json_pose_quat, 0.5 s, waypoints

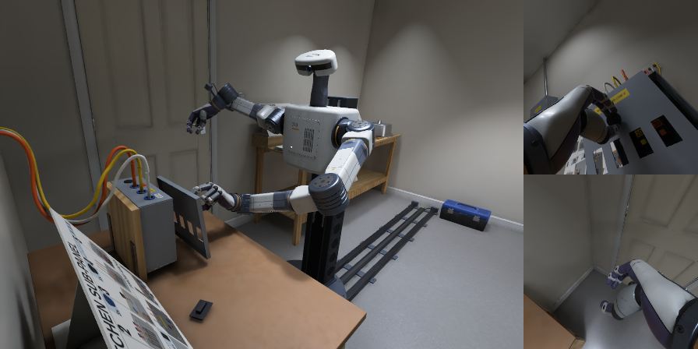R 450 -360 297, 48 13 -87, 26 -97 0, 32, tips 15 23 124, 23 71 126, 6 70 125, -10 40 65, -21 39 60. L 663 31 143, 97 6 -23, -23 -2 -97, 20, tips 15 -28 124, 23 -63 125, 5 -63 125, -10 -43 56, -22 -41 51. Base. Camera 989 719 497, -63 -71 -32, -76 65 4
{"right": {"position": [0.450, -0.360, 0.297], "rotation": [0.033, -0.958, -0.127, -0.256], "gripper": 0.032, "thumb": [0.015, 0.023, 0.124], "index": [0.023, 0.071, 0.126], "middle": [0.006, 0.070, 0.125], "ring": [-0.010, 0.040, 0.065], "little": [-0.021, 0.039, 0.060]}, "left": {"position": [0.663, 0.031, 0.143], "rotation": [0.452, -0.573, 0.536, -0.425], "gripper": 0.020, "thumb": [0.015, -0.028, 0.124], "index": [0.023, -0.063, 0.125], "middle": [0.005, -0.063, 0.125], "ring": [-0.010, -0.043, 0.056], "little": [-0.022, -0.041, 0.051]}, "base": [0.000, 0.000, 0.000]}

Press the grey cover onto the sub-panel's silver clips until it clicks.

{"right": {"position": [0.449, -0.360, 0.297], "rotation": [0.033, -0.957, -0.128, -0.257], "middle": [0.006, 0.071, 0.125], "little": [-0.021, 0.039, 0.059]}, "left": {"position": [0.688, -0.006, 0.149], "rotation": [0.458, -0.564, 0.534, -0.432], "gripper": 0.005, "thumb": [0.016, -0.057, 0.113], "index": [0.022, -0.049, 0.120], "middle": [0.005, -0.048, 0.119], "ring": [-0.011, -0.043, 0.056]}}
